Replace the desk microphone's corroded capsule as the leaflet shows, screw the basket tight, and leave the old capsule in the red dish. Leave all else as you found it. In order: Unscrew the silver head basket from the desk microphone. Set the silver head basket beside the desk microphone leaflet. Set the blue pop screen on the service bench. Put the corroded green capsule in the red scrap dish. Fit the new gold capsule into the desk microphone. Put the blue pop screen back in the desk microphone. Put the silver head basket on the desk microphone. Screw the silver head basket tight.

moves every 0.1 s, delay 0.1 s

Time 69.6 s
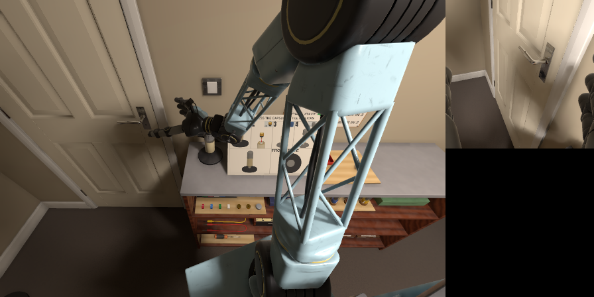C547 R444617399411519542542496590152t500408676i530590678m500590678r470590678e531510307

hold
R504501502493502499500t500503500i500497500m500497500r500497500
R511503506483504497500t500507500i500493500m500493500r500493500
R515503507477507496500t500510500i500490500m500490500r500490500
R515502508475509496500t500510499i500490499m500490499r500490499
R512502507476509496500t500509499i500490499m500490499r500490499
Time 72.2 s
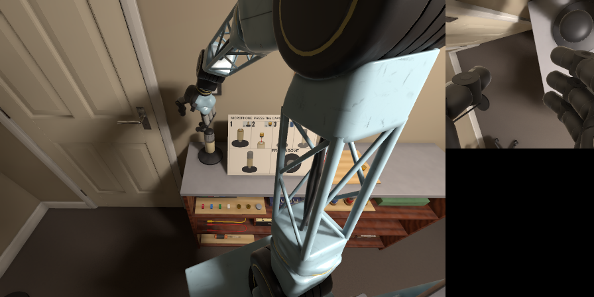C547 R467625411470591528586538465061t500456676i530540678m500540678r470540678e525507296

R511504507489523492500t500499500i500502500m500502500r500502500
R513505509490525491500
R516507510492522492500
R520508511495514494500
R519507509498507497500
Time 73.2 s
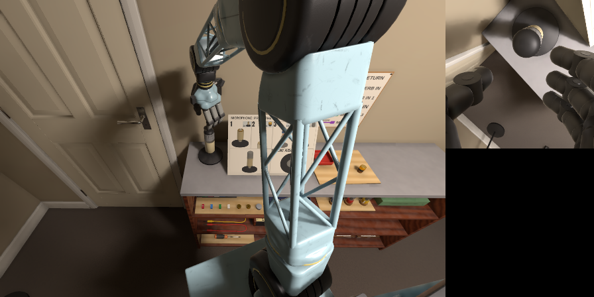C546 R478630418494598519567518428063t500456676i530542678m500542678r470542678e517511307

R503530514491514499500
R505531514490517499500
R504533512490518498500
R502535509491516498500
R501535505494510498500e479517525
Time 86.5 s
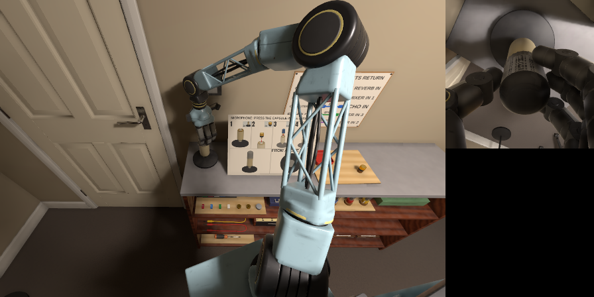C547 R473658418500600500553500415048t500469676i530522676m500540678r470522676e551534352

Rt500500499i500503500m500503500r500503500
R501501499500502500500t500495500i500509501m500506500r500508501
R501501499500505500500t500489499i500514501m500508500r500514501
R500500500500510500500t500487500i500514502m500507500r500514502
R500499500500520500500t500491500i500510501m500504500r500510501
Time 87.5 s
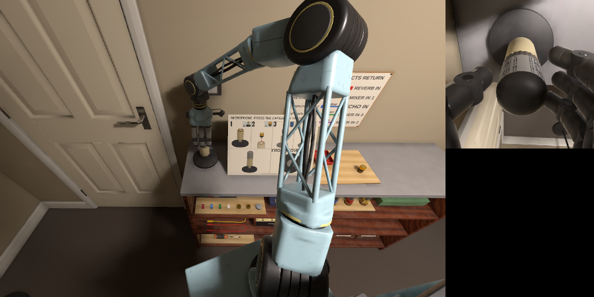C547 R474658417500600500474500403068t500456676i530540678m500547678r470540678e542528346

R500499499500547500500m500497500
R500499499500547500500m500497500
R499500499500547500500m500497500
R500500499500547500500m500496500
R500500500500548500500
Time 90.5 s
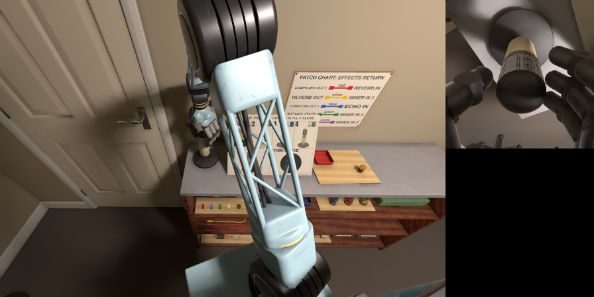C547 R474658417500600500576500435061t500456676i530540678m500541678r470541678e496523324

R500500501500536500500
R500500501500524500500
R500500501500511500500
hold
R500500500
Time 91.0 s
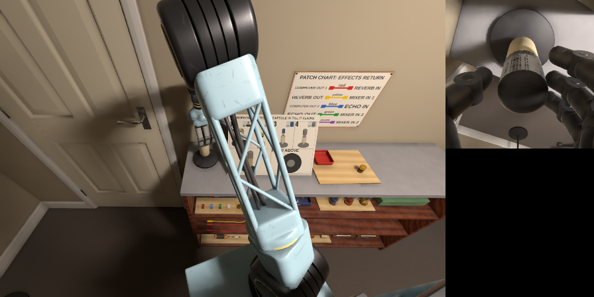C547 R474658418500600500539500408061t500456676i530540678m500541678r470541678e492524323

hold
Rt500503500i500497500m500496500r500497500
Rt500507500i500493500m500493500r500494500
Rt500510500i500490500m500490500r500490500
Rt500512500i500489500m500500499r500489500
Rt500504500i500499500m500499499r500499500
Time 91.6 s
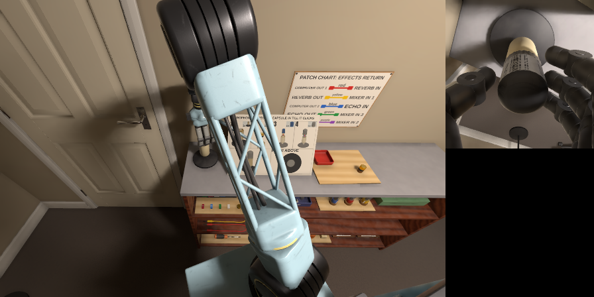C547 R474658417500600500539500408051t500463676i530533678m500537679r470534678e492523323

Rt500500499m500497499
Rt500501499i500502500m500493499r500502500
Rt500505498i500498499r500498499
R500500500500493500500m500493499
R500500500500480499500t500508498i500495499m500491499r500496499
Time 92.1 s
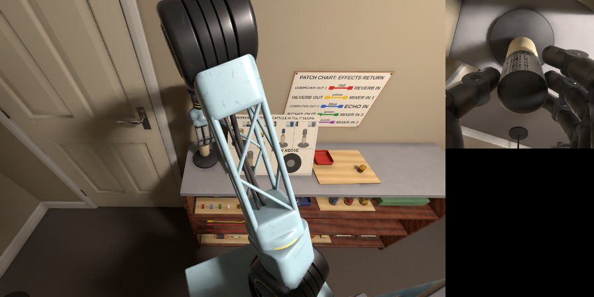C547 R474658417500600500540500409048t500467675i530531677m500537678r470532677e492523323

R501500499500467499500t500507499
R501500499500459500500m500491499r500497500e517496506
R501499499500455500500t500507499i500498500m500490499
R500500499500454500500r500498500
R500500498500453500500t500509498
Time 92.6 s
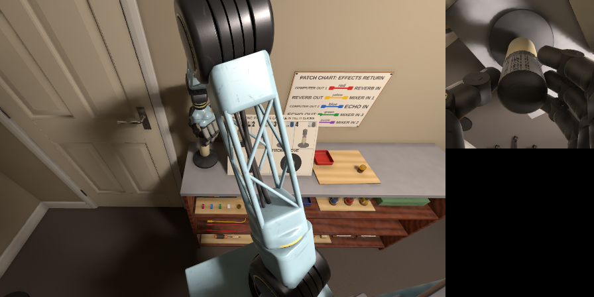C547 R473658417500600500588500453046t500467675i530527677m500536679r470528677e499522326

R500500498500453500500i500499500m500490498
R501500498500453500500i500499500r500499500
R501500498500454500500
R501500498500454500500i500499500
R502500498500454500500
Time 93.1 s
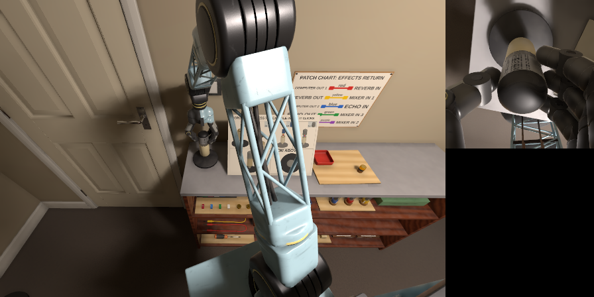C547 R473658416500600500593500536046t500467675i530526677m500536679r470527677e506521328

R502500498500453500500
R502500499500453499500
R502501499500454499500
R503501499500454500500
R503500499500454500500
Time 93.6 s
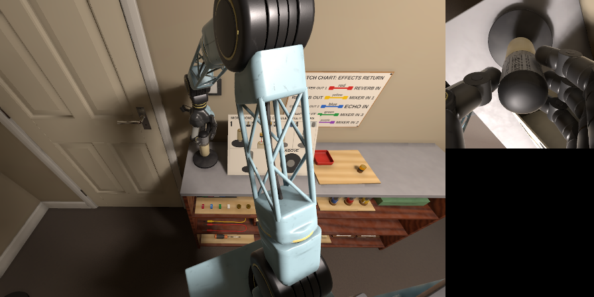C547 R474658416500600501534499594045t500468675i530525677m500536679r470527677e513521330

R503500500499453500500e517501508
R503501500499453499500
R503501501500454500500m500488497r500499500
R502500501500454500500
R502500501500454500500
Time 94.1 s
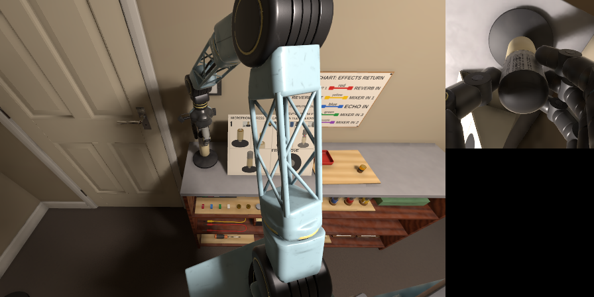C547 R474658416500600500451500587045t500468675i530525677m500537679r470526677e521521333

R502501501500453499500
R501500501500453499500
R501500501500454500500
R501501501499454500500
R501501501500454499500
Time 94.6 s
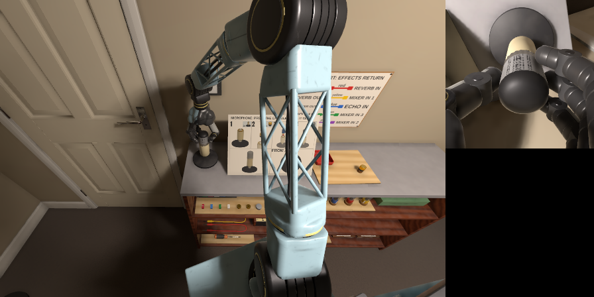C547 R475658417500600500402499520045t500469675i530525677m500537678r470526677e528523337

R500501501500453499500e518506510
R500500501500452500500
R500501501499452500500
R499501501500452499500
R499501500500452499500
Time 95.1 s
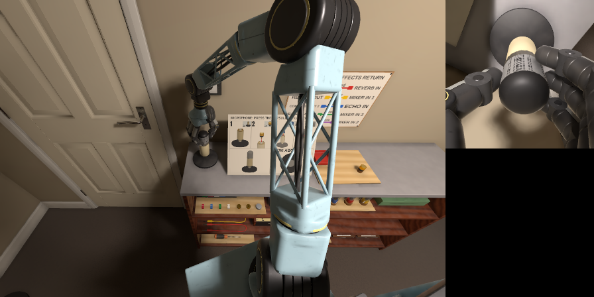C547 R475658417500600500422500438045t500469675i530525677m500537678r470526677e537526342

R499501500500451500500
R499501500499451500500
R499501500500452499500
R499501499500452499500
R499501499500452500500
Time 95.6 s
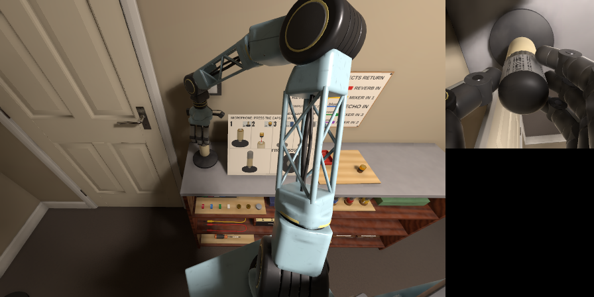C547 R474658418500600500499500400045t500468675i530525677m500537678r470526677e545530348

R500501499499459500500
R500501499500468500500
R500501499500481500500
hold
hold
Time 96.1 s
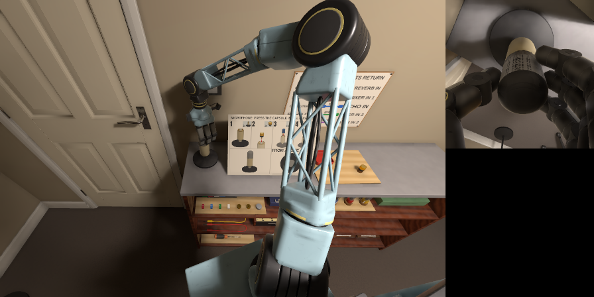C547 R473658417500600500554500416045t500468675i530525677m500536678r470526677e551534351

R502501498t500506499m500491499
R503501497t500502500m500496500
R503501497t500501500m500501500
R502501498500502500500t500501500i500501500r500501500
Rt500501499i500502500m500503500r500502500
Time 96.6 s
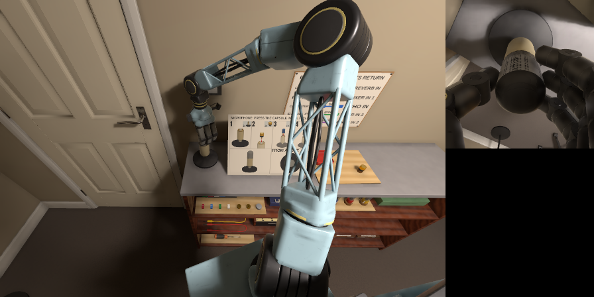C547 R474657417500600500554500416048t500465676i530525677m500536678r470526677e552533350

R501501498499503499500t500501499
R501501499499505499500t500499499i500503500m500504500r500503500
R500501499500510500500t500496500i500509501m500506500r500509501
R500501499500521500500t500493500i500512501m500507500r500512501
R500500499500532500500t500493500i500511501m500504500
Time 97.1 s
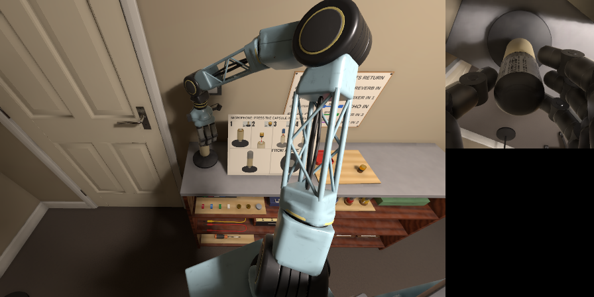C547 R474658417500600500544500410057t500461675i530531677m500541678r470532677e549532349

R499499500500541500500t500494500m500501500
R500499500500547500500t500498500m500499500r500503500
R500499501500549500500t500501500m500498500
R500500501501549500500i500501500m500497500
R500499500501549500500
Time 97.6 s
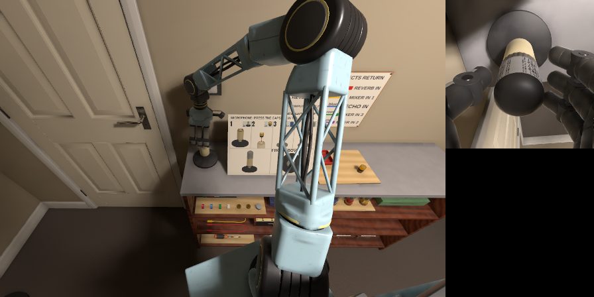C547 R474658417500600500466500406063t500456675i530540678m500543678r470540678e539527344

R500499499500548500500
R500499500500548501500
R501500501500548501500e487495493
R501500500500547500500
R500500500500547500500
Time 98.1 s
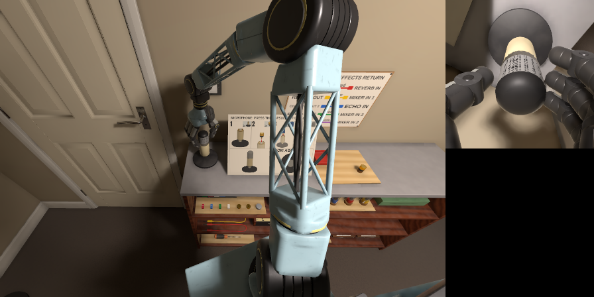C547 R474658417499600500405499468061t500457676i530540678m500541678r470540678e531524339

R499500500500547500500
R500499500500547500500
R501499500500547500500
R500500499500547500500
R500500499500548500500
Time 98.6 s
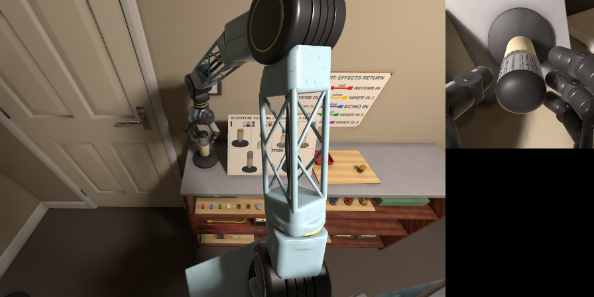C547 R474658417500600500414500551061t500457676i530540678m500541678r470540678e523522335

R500500500500548500500
R500499500500547500500
R500499500500547500500
R500500500501547500500
R500500500501546500500
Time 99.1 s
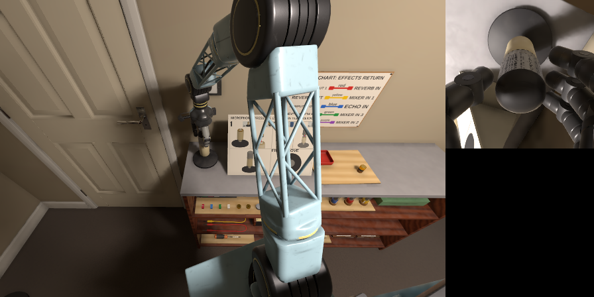C547 R474658417500600500485500599061t500457676i530540678m500541678r470540678e516521332

R500500499500546501500
R500500499500546501500
R500500500500545500500
R500500500500545500500e490500496
R500500500500545500500
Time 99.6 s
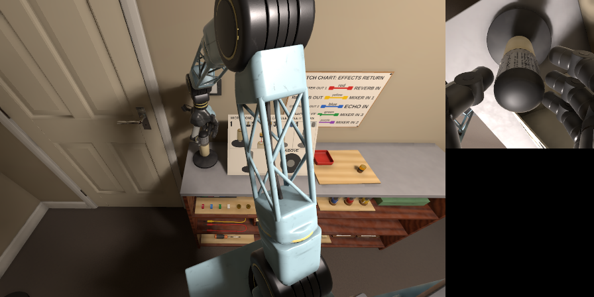C547 R474658417500600500563500577061t500457676i530540678m500541678r470540678e509521329

R501500500500546500500
R499500500500546500500
R499500500500547500500
R501499500500547500500
R501499500500547500500
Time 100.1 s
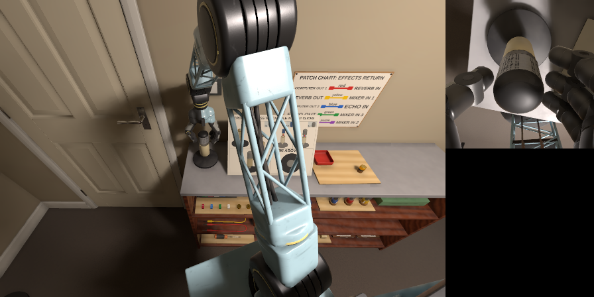C547 R474658417500600500600500503061t500457676i530540678m500541678r470540678e503521326

R500500500500547500500
R500500500500547500500
R500500499500547500500
R500500499500545500500
R500501499500538500500
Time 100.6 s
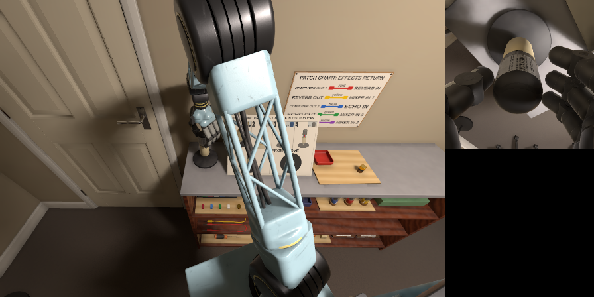C547 R474658417500600500567500426061t500457676i530540678m500541678r470540678e495522323

R500500500500527500500
R500500500500513500500
hold
hold
hold
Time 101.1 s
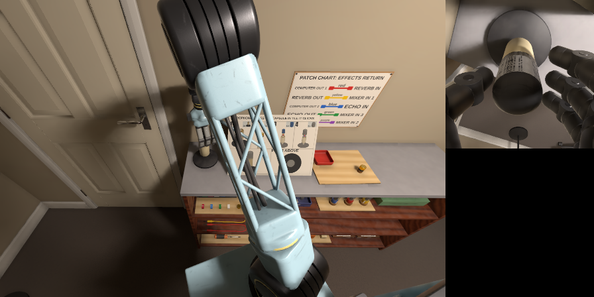C547 R474658416500600500539500408061t500457676i530540678m500541678r470540678e493523323

Rt500502500i500497500m500497499r500498500
Rt500505500i500495500m500495499r500496500
Rm500495500r500496500
Rt500505500i500495500m500496500r500496500
Rt500505500i500495500m500496500r500496500
Rt500499500i500495500m500496500r500496500
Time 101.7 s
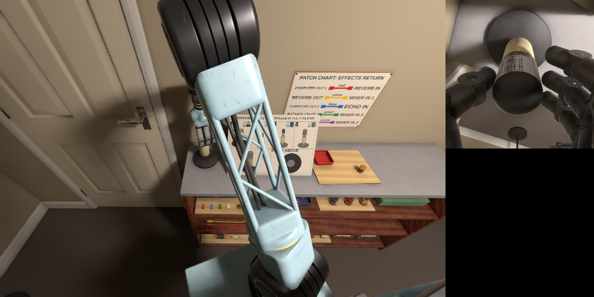C547 R474658416500600500540500408051t500461676i530535678m500536678r470536678e493523322

Ri500495500m500496500r500496500
Ri500495500m500496500r500496500
Ri500495500m500501500r500496500
Ri500495500r500496500
Ri500495500r500496500
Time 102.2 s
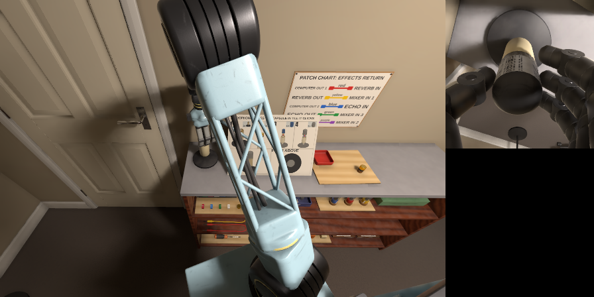C547 R474658416500600500540500408051t500460676i530527678m500534678r470530678e493523322

Ri500495500r500496500
Ri500495500r500496500
Ri500495500r500496500
Ri500495500r500496500
Ri500495500r500496500
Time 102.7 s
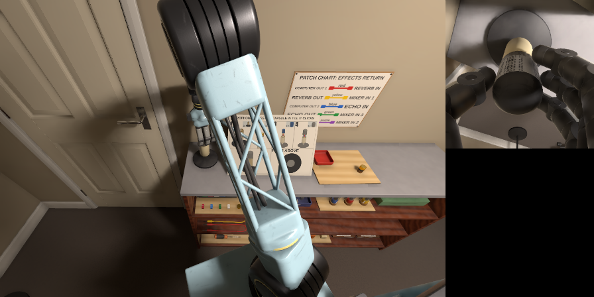C547 R474658416500600500540500408051t500460676i530520678m500534678r470524678e493523323

Ri500495500r500496500
Ri500495500r500496500
Ri500495500r500496500
Ri500495500r500496500
Ri500495500r500496500
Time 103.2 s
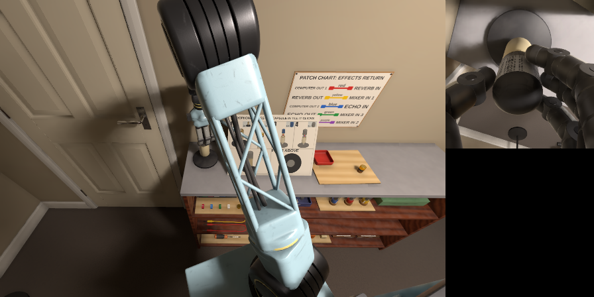C547 R474658416500600500540500408051t500460676i530513678m500534678r470519678e493523323

Ri500500499r500496500
Ri500501499r500499500
Rt500504500i500497499m500498500
Rt500508499i500494499m500496500r500498499
Rt500505499i500495499m500498499r500499499
R500499500500495500500t500505499m500498500r500498499
R500499500500483500500t500506499r500497499
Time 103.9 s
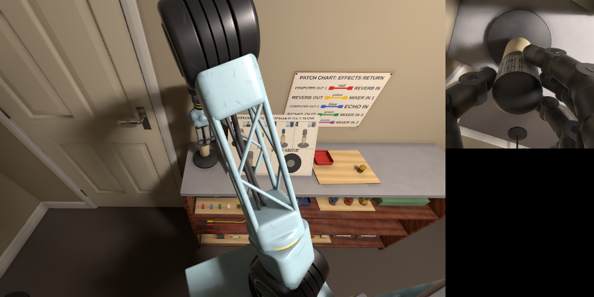C547 R474658416500600500540500408048t500462676i530511678m500533678r470517678e493523323

R500499500500470500500i500496498m500497499
R500499500500460500500t500508498i500495498m500496499r500496499e516497506
R500499500500455500500t500509498
R500499500500453500500t500510498i500494498m500495499r500496499
R500499500500453500500
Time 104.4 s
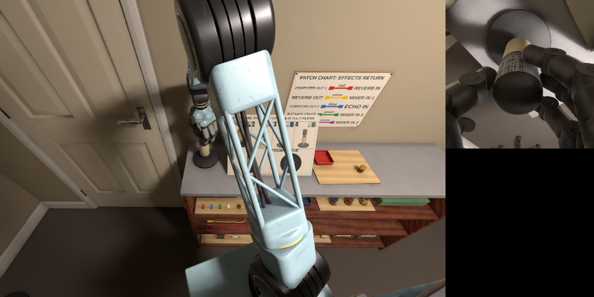C547 R474658417500600500587500450047t500462676i530510678m500532678r470516678e499522325

R500499499500453500500t500511498i500493498m500494499r500494499
R500499499500453500500
R500499499500453500500
R500500499500453500500
R500500499500454500500
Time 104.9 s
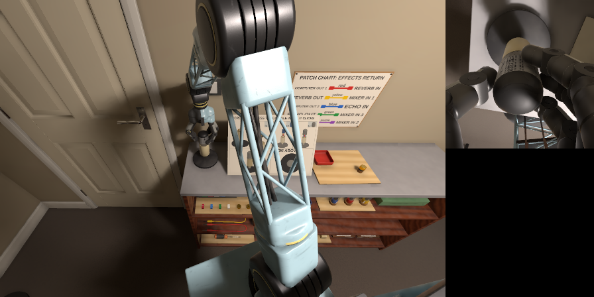C547 R474658417500600500594500533046t500463676i530510678m500532678r470515678e506521328

R500500499500454500500
R501500499500453500500
R501500499500453500500
R501500499500453500500
R501500499500453500500
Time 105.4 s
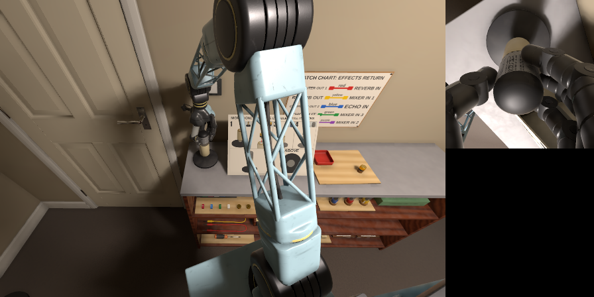C547 R474658417500600500537500593046t500463676i530510678m500532678r470515678e513521330

R501500499500454500500e517501507
R502500499500454500500
R502500500500453500500
R502500500500453499500
R502500500500453499500
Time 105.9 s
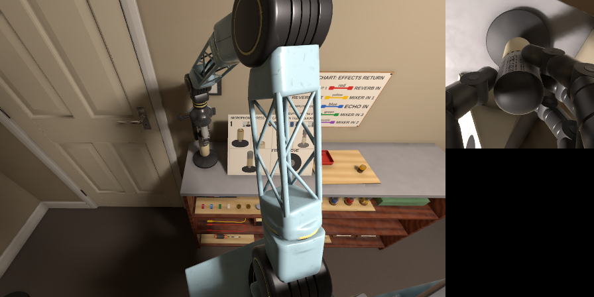C547 R474658417499600501454499589046t500463676i530510678m500533678r470515678e520521334

R502500500499454499500
R502500500499454500500
R502500500500453500500
R502500500500453500500
R502500501500454499500
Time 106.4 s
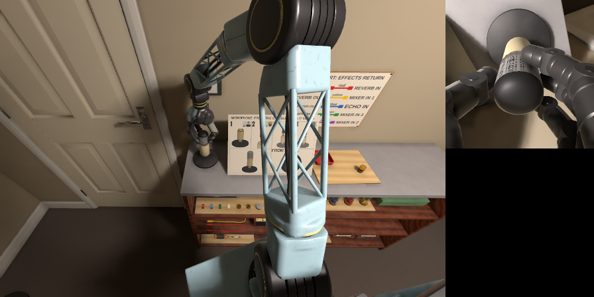C547 R473657417499600500403499523046t500463676i530510678m500533678r470515678e527523337

R502500501500453499500
R501500501500452500500
R501501501500452500500e519506511
R501501501500452499500
R501501501500451499500
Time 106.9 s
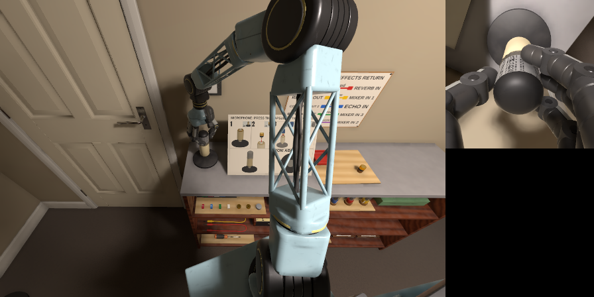C547 R474658416500600500425500434046t500463676i530510678m500533678r470515678e535525341

R501501501500451500500
R501501501500451500500
R500501501500452499500
R500501501500452499500
R500501501500452500500
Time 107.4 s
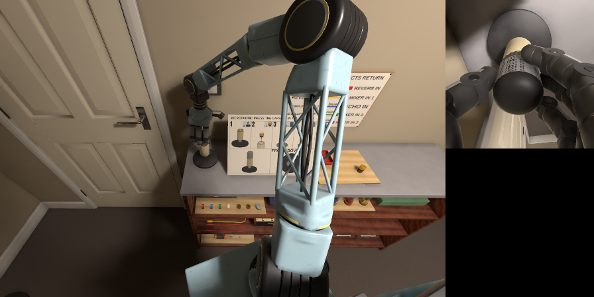C547 R474657416501600500495500400046t500463676i530510678m500533678r470515678e545529346

R500501501500457500500
R500501500500465500500e517511511
R500500500500478500500
R500499500
hold
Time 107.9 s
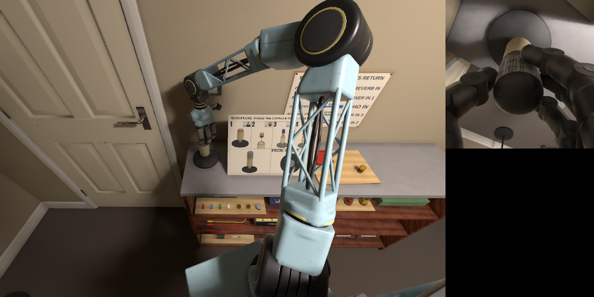C547 R474657417500600500554500416046t500463676i530509678m500533678r470515678e552533350

R500499500t500508498i500495498r500495498
R500499500500500500500t500507498m500495499r500496498
hold
hold
R500493500500502500500i500496498
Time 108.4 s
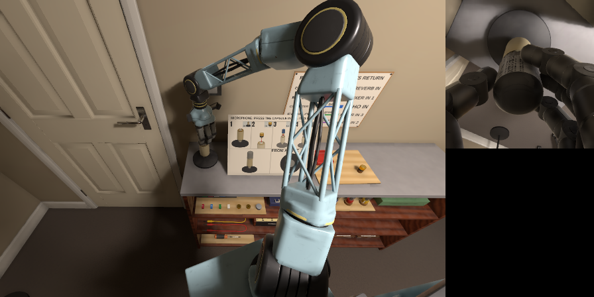C547 R474657417500600500554500416047t500463676i530509678m500533678r470515678e552533350

R500484500500504500500
R500473499500510500500
R501466498500518500500
R509472487500527500500t500509498i500495498
R519486473500535500500t500510498m500494499r500495498
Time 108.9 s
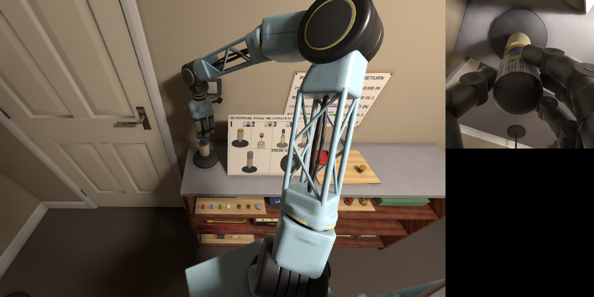C547 R475644415500600500531500405047t500463676i530509678m500532678r470515678e550526340

R526503463500541501500t500511498i500494498
R527515460500545501500
R527522461499547500500
R526523462499548500500
R525525463499549500500
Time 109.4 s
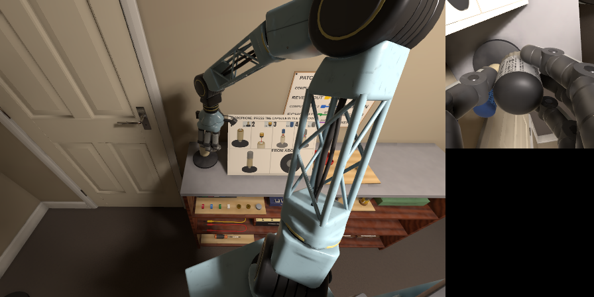C547 R489652395500600500451500413046t500463676i530509678m500532678r470515678e544514319

R524528464500549500500
R522532468500546500500
R519535473500543500500
R515539478499540500500
R512543483499537500500
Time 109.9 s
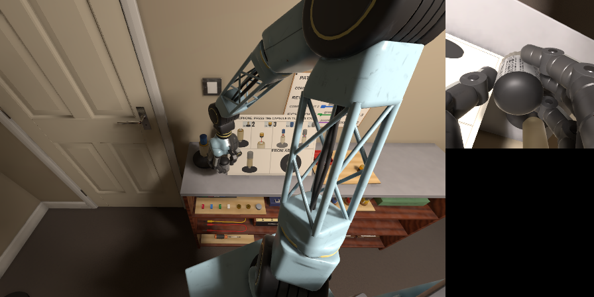C547 R500669379500600500403500477046t500463676i530509678m500532678r470515678e539512315

R508542488500532500500
R505536493500525500500
R502528497500516500500
R501521499501508500500
R500514500501503500500
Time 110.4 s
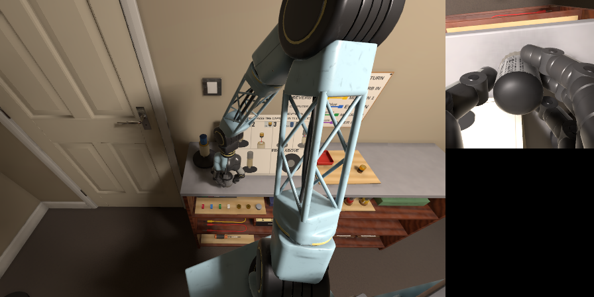C547 R502687375500600500401500517046t500463676i530509678m500532678r470515678e535517328

R500509500
R500506500500500500500
hold
hold
Rt500508499i500501501m500497500r500501501
Rt500493505i500519506m500512504r500528507
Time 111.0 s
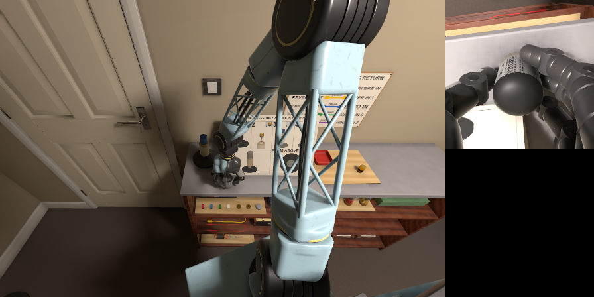C547 R502689376500600500402500518046t500463676i530508678m500532678r470515678e534518330

Rt500468507i500564506m500529505r500565504
Rt500453502i500605484m500549501r500587489
Rt500455497i500593475m500546496r500572481
Rt500470494r500550475
Rm500514496
